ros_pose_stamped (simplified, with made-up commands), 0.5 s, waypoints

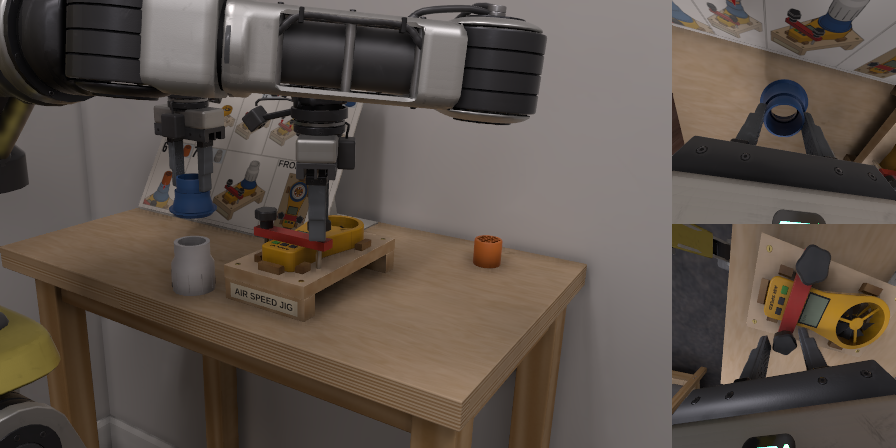R 353 -202 106, 0 0 -100, 86 51 0, 40. L 447 115 100, 0 0 -100, 0 -100 0, 49. Base. Camera -337 -677 369, 80 52 -30, 55 -84 1
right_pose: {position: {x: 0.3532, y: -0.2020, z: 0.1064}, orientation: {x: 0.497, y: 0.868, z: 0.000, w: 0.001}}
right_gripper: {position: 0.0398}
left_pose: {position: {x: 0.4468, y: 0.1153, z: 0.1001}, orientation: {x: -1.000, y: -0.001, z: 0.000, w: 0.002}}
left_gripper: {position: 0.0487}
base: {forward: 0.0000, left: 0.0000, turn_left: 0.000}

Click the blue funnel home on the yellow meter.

right_pose: {position: {x: 0.3532, y: -0.2019, z: 0.1066}, orientation: {x: 0.226, y: 0.974, z: 0.001, w: 0.001}}
right_gripper: {position: 0.0000}
left_pose: {position: {x: 0.4470, y: 0.1152, z: 0.1004}, orientation: {x: -1.000, y: -0.001, z: 0.001, w: 0.002}}
left_gripper: {position: 0.0388}
